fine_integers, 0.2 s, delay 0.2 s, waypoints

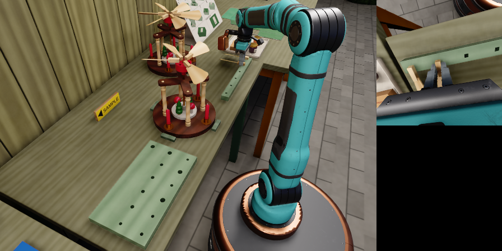R 534 -397 38, -4 -1 -100, -28 96 0, 11. Camera -76 694 742, 49 -54 -68, -75 -67 0
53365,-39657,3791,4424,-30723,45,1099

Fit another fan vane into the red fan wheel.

53406,-39670,7492,4240,-30777,65,0
